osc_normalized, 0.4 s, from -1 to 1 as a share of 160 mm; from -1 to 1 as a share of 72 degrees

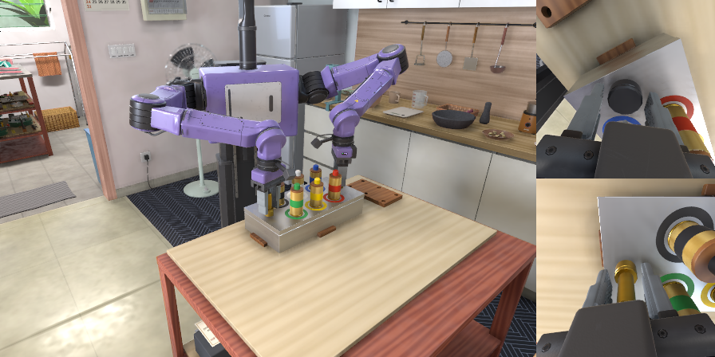R 477 -43 119, 0 -1 -100, -55 83 -1, 39. L 361 233 120, 0 0 -100, 97 -26 0, 53. Base. Camera 1371 -284 634, -88 24 -42, 26 97 -1

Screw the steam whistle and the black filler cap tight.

[0.001, -0.002, 0.000, 0.006, 0.000, 0.303, 0.16, -0.007, -0.001, -0.003, 0.003, 0.004, 0.412, -0.14, 0.000, 0.000, 0.000]
